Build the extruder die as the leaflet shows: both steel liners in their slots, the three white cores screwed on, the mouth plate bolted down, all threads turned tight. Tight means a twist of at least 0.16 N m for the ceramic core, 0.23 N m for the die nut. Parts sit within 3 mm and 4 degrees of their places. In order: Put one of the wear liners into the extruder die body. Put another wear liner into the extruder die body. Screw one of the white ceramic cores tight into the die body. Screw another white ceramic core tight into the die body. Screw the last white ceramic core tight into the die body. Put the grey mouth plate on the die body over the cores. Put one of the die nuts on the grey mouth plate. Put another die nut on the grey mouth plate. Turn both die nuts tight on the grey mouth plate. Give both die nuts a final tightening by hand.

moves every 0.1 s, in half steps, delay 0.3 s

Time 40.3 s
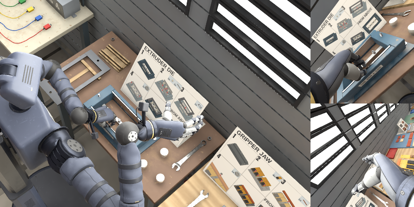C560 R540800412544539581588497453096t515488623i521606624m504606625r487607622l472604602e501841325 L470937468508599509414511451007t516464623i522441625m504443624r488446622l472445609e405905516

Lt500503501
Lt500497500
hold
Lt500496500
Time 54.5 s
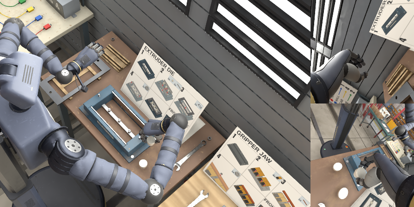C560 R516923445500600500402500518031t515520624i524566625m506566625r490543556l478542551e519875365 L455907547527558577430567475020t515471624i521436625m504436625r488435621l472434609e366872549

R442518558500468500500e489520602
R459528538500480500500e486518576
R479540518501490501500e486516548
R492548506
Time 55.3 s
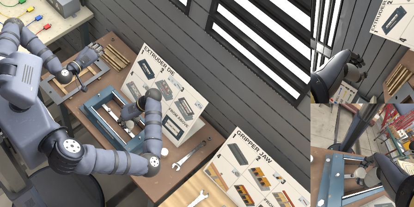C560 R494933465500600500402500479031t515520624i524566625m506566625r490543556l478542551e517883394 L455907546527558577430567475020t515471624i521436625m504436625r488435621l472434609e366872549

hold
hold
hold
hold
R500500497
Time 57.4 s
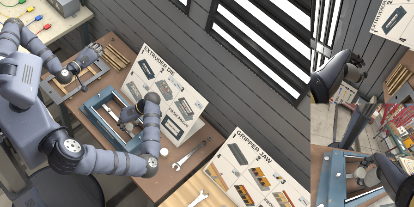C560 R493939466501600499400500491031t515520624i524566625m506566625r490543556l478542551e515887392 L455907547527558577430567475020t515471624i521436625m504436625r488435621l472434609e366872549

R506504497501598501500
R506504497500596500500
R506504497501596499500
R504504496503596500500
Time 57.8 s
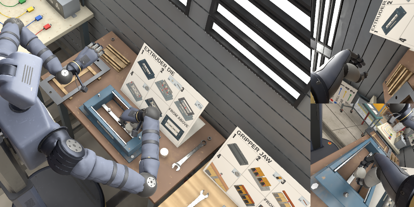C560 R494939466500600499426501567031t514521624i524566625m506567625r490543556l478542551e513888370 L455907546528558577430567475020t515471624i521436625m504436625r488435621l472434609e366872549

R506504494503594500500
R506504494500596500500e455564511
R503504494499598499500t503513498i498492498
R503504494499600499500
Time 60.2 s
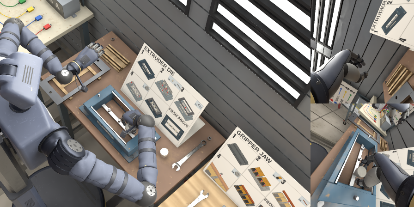C560 R494939466501600499436501577043t515518625i524575626m506576626r490541564l478540558e514886368 L455907546527558577430567475020t515471624i521436625m504436625r488435621l472434609e366872549

R500500500500400500500t500501500i500498500m500499500
R501500499499424501500t500505500i500494500m500495500
R501500499497462500500i500494500
Rt500505500i500493500m500494500
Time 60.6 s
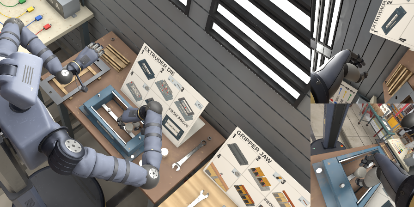C560 R494939466500600500401500513043t515518625i524575626m506576626r490541566l479539559e516886386 L455907546527558577430567475020t515471624i521436625m504436625r488435621l472434609e366873549

R500502497500502500500t500501500i500498500m500497500
R501504499500532500500t500505499i499497499m500498499
R501504499500576500500t501511497i499495498m500496498r500500497l500500498
R503504497501604499500t502515497i499493498m500494498e497508424
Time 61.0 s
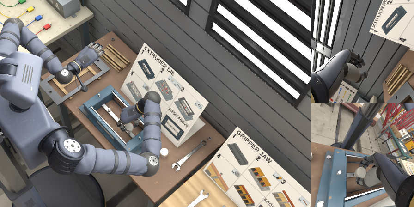C560 R494939466500600499403500477034t515521625i524570626m506571626r490541566l479539559e516885395 L455907546527558577430567475020t515471624i521436625m504436625r488435621l472434609e366873549

R503502497501612499500m500495498r500500497l501500497
R503502497501612501500t502514497i499492498m500494498r500500497
R503502497501610501500m500493498l501501498
R500502497503606500500r500500497l500500498e458544443
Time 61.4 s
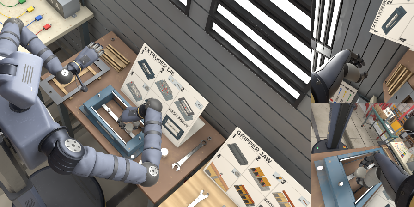C560 R494939466501600499403501525031t514523624i524569625m506569625r490541564l479539558e516886383 L455907546528558577430567475020t515471624i521436625m504436625r488435621l472434609e366872549

R500502497503606500500e421592463
R503502497501610499500t503514497r500501497l500500498e410600486
R503502497499612499500
R503502497499612499500e415586537 L501502499
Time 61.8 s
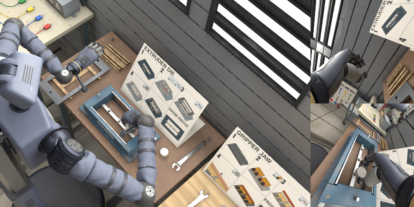C560 R494939466500600499453501588031t514523624i525568625m506570625r490541561l479540555e511889365 L455907546527558577430567475020t515471624i521436625m504436625r488435621l472434609e366872549

R503502497500614497500r500501498l500501498
R503502497500616497500
R503502494499614499500
R501502496499592499500r499501499l500501499
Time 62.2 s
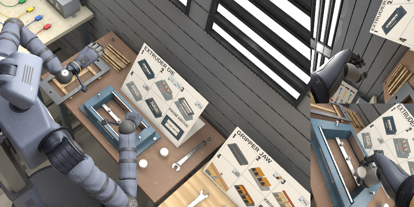C560 R494939466499600499532501595031t514524624i525569625m506570625r490541558l479540553e493907361 L455907547527558577430567475020t515471624i521436625m504436625r488435621l472434609e366872549

R501502496499550499500
hold
hold
R501502496
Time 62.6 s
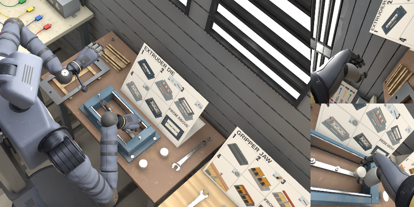C560 R494939466499600501590500544031t516523624i525569625m506569625r490542557l478541551e474921376 L455907547527558577430567475020t515471624i521436625m504436625r488435621l472434609e366872549

Rt500507499i499495499m500496499
R501502496499502499500t500501500i500499500m500499500
R501502496500482500500t500499500i500501500m500501500e516496507
R501504496499436501500t500498500i500503500m500503500
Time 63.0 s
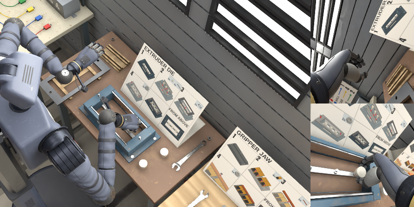C560 R494939466500600501593500537031t516523624i525569625m506569625r489543556l478542551e472922378 L455907546527558577430567475020t515471624i521436625m504436625r488435621l472434609e366872549

R503504497499400501500t499496500i500504500m500504500
R503504497501388501500m500504500
R501502499501386501500i500503500r500500501l500500501
R501502499501386501500i499502500r500500502l501498503
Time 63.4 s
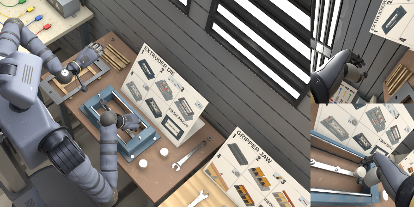C560 R494939466500600500583500556035t516522624i525571625m506571626r489543556l478542551e478919373 L455907547528558577430567475020t515471624i521436625m504436625r488435621l472434609e366873549

R501502499501386501500r500498506l500499503
R503502497500390503500r500499504l501498505
R504502499501390504500l500499503
R504502499501388504500r501498503
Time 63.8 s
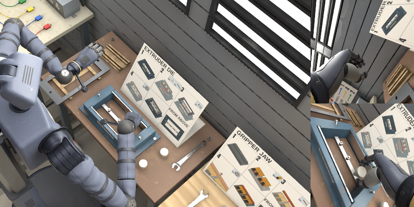C560 R494939466501600499514501599042t515518624i525575626m506575626r490543557l478541552e496904361 L455907546528558577430567475020t515471624i521436625m504436625r488435621l472434609e366872549

R501502499501386501500r501498504l500500502
R500502500501386501500l501500502
R500502500500386503500r500500502
R500500500499384501500r499501501l501500502
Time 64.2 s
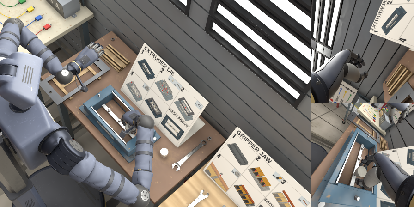C560 R494939465501600499436501577042t515518624i524575626m506575626r490541562l478539556e508894368 L455907546527558577430567475020t515471624i521436625m504436625r488435621l472434609e366873549

R500500500499400501500t500505500i500495500m500494500
R500500500499444501500
R501502499500480500500t500505500i500494500m500494500
R501502496500498500500t499500500i500495500m500495500
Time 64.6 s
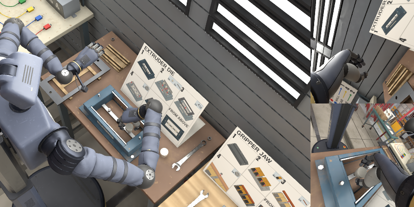C560 R494939465500600500400500503042t515518624i524575626m506575626r490540566l479539558e512892389 L455907546527558577430567475020t515471624i521436625m504436625r488435621l472434609e366873549

R500502497500520500500t500505499i499498500m500498499
R501504499500564500500t500511498i499497499m500495498r500500497l500500498
R503504500500598500500t502516496i499496498m500494497
R503502497500612500500t502515497i499494498l501500497
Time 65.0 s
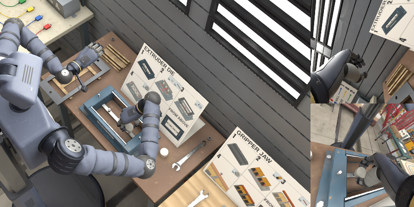C560 R494939466500600500403500478034t515521625i524569626m506570626r490540566l479539559e513891395 L455907546527558577430567475020t515471624i521436625m504436625r488435621l472434609e366873549

R503502497500614500500t502515497i499492499m500492498r500500497
R500502497500612500500t502514497l501501498
R500502497503612500500i499492498m500491497r500500497l500500498
R501504496503610500500t503514497r500500497l500500498e449542455
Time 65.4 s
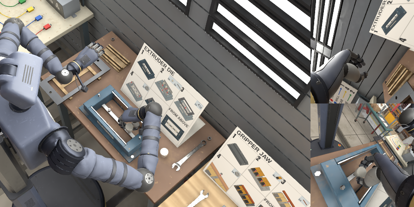C560 R494939466501600499408501540031t515524624i524570625m506570625r490540564l479540557e511894380 L455907546528558577430567475020t515471624i521436625m504436625r488435621l472434609e366873549

R501504496501608499500e432564480
R501504496500610500500r500501497l500501498
R503502497501612499500
R503502497500614497500
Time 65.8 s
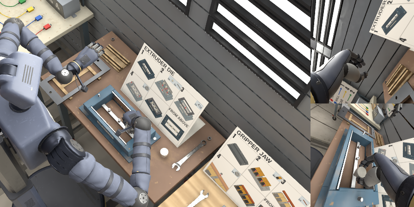C560 R494939466500600499468501595031t514524624i524569625m507569625r490540560l479540555e504897363 L455907547527558577430567475020t515471624i521436625m504436625r488435621l472434609e366872549

R501502496499616499500t503514497r500501498l500501498
R501502496500616500500
R501502496499600499500t501509498i499495499m499494498r500501499l500500499
R500502497499560499500t499502500i500499500m500499500r500500501l500499501
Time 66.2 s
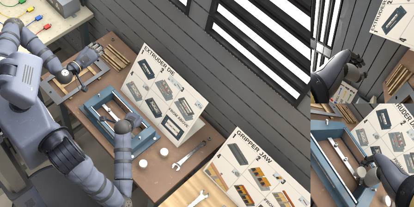C560 R494939466499600500557500582031t516524624i524569625m507569625r490541558l478541553e483915367 L455907546527558577430567475020t515471624i521436625m504436625r488435621l472434609e366872549

R500502497499510499500t499499500i500501500m500501500r500499501
R501502496499448499500t500498500i500502500m501503500
R503504497500404500500t500497500i500503500m500503500
R503504497500388500500t500496500i500504500m500504500
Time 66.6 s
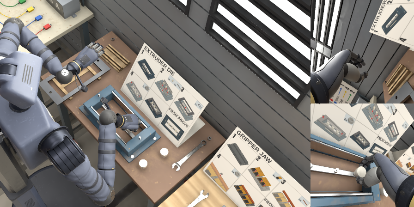C560 R494939466499600501593500538032t516523624i524570625m506570625r490541557l478541551e472922378 L455907547527558577430567475020t515471624i521436625m504436625r488435621l472434609e366872549

R503504497500386500500i500503500r500500502l501500501
R501502499500386503500t500498500l500500503
R501502499500386503500r500501504l501499503
R503502497501388501500r500500504
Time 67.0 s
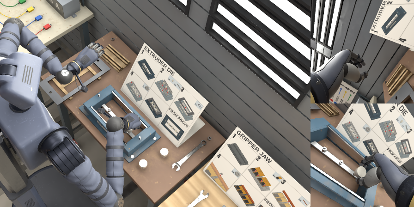C560 R494939466500600499557500582039t515520625i524573625m507573626r490540557l478541552e484914365 L455907546528557577430567475020t515471624i521436625m504436625r488435621l472434609e366872549

R503502497503390503500l500500502
R503502497501390504500l500500502e538484578
R503502500500386503500r500500502
R500502500501384501500r500500502l500500502
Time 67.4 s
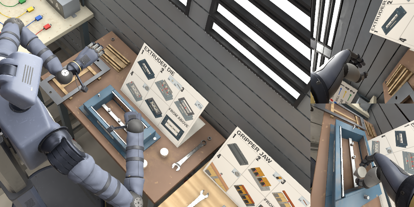C560 R494939465501600499467502594042t515518625i524575625m507575626r490541562l479540555e505897364 L455907546527558577430567475020t515471624i521436625m504436625r488435621l472434609e366872549

R500502500501384501500r500500502
R500502500499386501500r500500502
R500500500499396501500t500505500i500495500m500494500l501499502
R501500499499434501500l501499501
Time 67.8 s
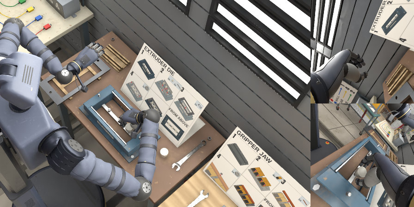C560 R494939465501600500412501548042t515518625i524575625m507575626r490540564l478540557e509895377 L455907546527558577430567475020t515471624i521436625m504436625r488435621l472434609e366872549

R501502499499474499500t499505500i500495500m500494500
Rt499500500i500495500m500495500
R500502497500512500500t500504499i499498500m500497499
R501504499500554500500t500510498i499497499m500496498r500500498l500501498
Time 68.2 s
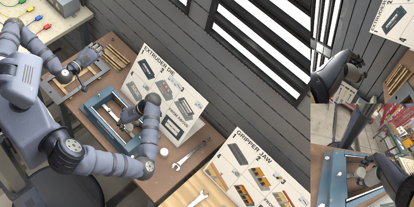C560 R494939466500600500402500479035t516521625i524571625m507571626r490540566l479539560e512892395 L455907547527558577430567475020t515471624i521436625m504436625r488435621l472434609e366872549

R503504497500594500500t501517496i499496498m499494497r500500497l501500497
R503502497501610501500t502515497i499495499l501500497
R503502497501612501500t502515497i499493499m500492498r500500497l501500498
R501502499501614501500t502514497m500492498r500500497l500500498
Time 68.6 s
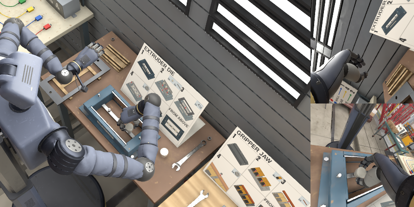C560 R494939466501600499400501495033t515522624i524569625m507569625r490540566l479539559e511893391 L455907547528558577430567475020t515471624i521436625m504436625r488435621l472434609e366872549

R501504499501614499500t502513497i499492498l500500498
R503504497501610499500r500500497l500500498
R501504496501608499500
R501504496501608499500r500500497l500501498e443556497
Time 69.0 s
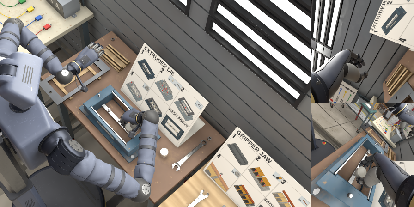C560 R494939466500600499430501571031t515524624i524570625m506570625r491540562l479539556e507896371 L455907546528558577430567475020t515471624i521436625m504436625r488435621l472434609e366872549

R503502497501612499500
R503502497500614500500
R503502497500614500500t502513497r499501499l500501499
R503502497499614499500
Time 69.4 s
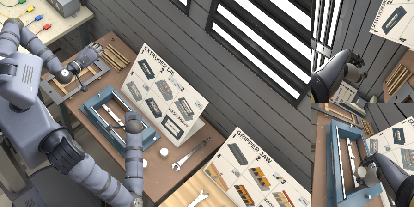C560 R494939466500600499504501600031t515524624i524569625m506570625r491540559l479540553e499901360 L455907547527558577430567475020t515471624i521436625m504436625r488435621l472434609e366872549

R501502496499606499500
R501502496499568499500r500501499l500501499
hold
hold
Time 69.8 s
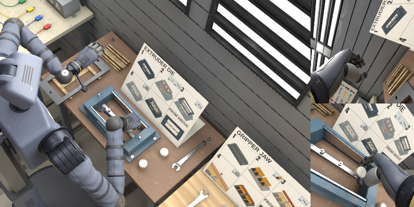C560 R494939466499600501577501563031t516523624i524569625m506569625r490541557l478541552e481917370 L455907546527558577430567475020t515471624i521436625m504436625r488435621l472434609e366872549

R501502496499500499500r500502499
hold
hold
R501502496500502500500t500510498i499494499m500494498
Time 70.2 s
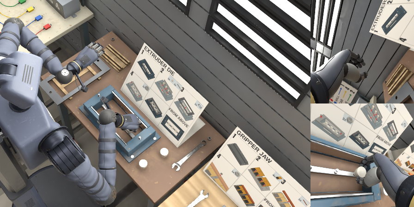C560 R494939466499600501593500538031t516523624i524569625m506569625r490541556l478542551e474922378 L455907547527558577430567475020t515471624i521436625m504436625r488435621l472434609e366872549

R501502496500496500500t500503500i500498500m500498500
R501502496499456501500t500499500i500501500m500501500r500499500
R503504497499412501500t500498500i500502500m500502500
R503504497501390501500t500497500i500503500m500503500e585444438
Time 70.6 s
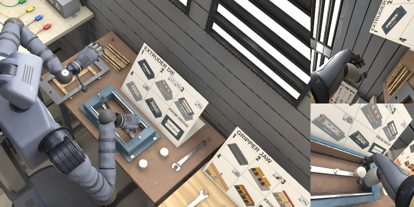C560 R494939466500600500593500537031t516523624i524569625m506569625r490543556l478542551e474922378 L455907547527558577430567475020t515471624i521436625m504436625r488435621l472434609e366872549

R501504496501386501500t500496500i500504500m500504500
R501504496501386501500
R501502499500386503500t499498500m500503500r500498503l500498504
R501502499500388503500r500498506l500499503
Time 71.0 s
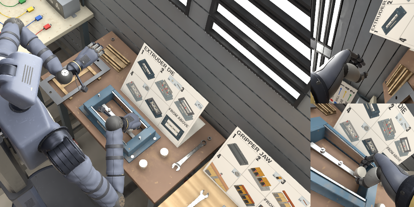C560 R494939466500600499561501580036t517521624i524572625m506572626r490542556l478542551e485914366 L455907546528558577430567475020t515471624i521436625m504436625r488435621l472434609e366872549

R501502499503390503500r500499505l501498506e551466551
R504502499503388503500t499500500r500500503l500500503
R501502499500386503500r500500502l500500503
R500502500500386503500r500500502l500500502
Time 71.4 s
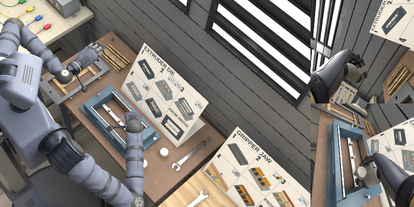C560 R494939466501600498481502598042t516518624i524575625m506575626r490540559l478540554e503898361 L455907546527558577430567475020t515471624i521436625m504436625r488435621l472434609e366872549

R500502500500386503500r500500502
R500500500499384501500m500500499r500500502
R501500499500390500500t500504500i500496500m500496499r500500503l501499502
R501500499499426501500t500505500i500495500m500494500
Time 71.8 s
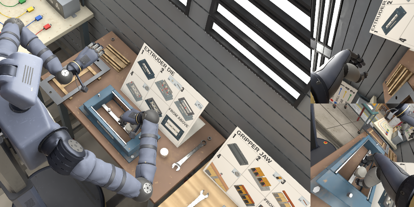C560 R494940465501600499414501552043t515518624i524575625m506576626r490540563l478540557e510894376 L455907546527558577430567475020t515471624i521436625m504436625r488435621l472434609e366873549

R500502497499468501500t500505500i500495500m500495500
Rt500505500i500494500m500495500
R500502497500506500500t500502500i500499500m500499500
R501504499500546500500t500507498i499497499m500497499r500500499l500500498
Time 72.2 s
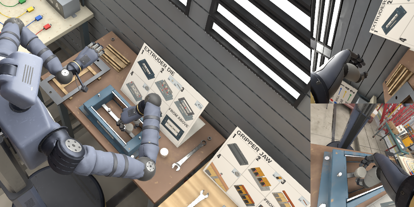C560 R494939466500600500402500481037t515521625i524572626m506573625r490540566l479539560e513891394 L455907547527558577430567475020t515471624i521436625m504436625r488435621l472434609e366873549

R501504499500588500500t501513497i499495498m500495498r500500497l500500497
R501504496500608500500t502515496i499494498m500494497l501500497
R501502496500612500500i499493499m500493498r500500497l501500497
R503502497501614501500t503514497i499493499r500500497
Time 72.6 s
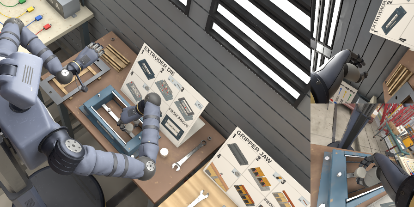C560 R494939466501600500400501492033t514522625i524569626m506570625r490540566l479539560e512891392 L455907547527558577430567475020t515471624i521436625m504436625r488435621l472434609e366873549

R503502497503614500500l500500497
R500502497501610499500r500500497e459530448
R500502497501608499500e442552470
R501504496503610500500i499492498r500500497l500501498
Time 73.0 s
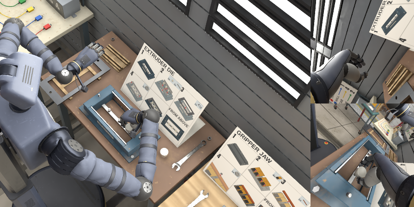C560 R494939466500600499426501568031t514524624i524569625m506570625r491540562l479539556e509895372 L455907546528558577430567475020t515471624i521436625m504436625r488435621l472434609e366873549

R501504496501612499500
R503502497500614500500
R503502497500616500500t503513497r499501499l500501499
R503502497499614499500
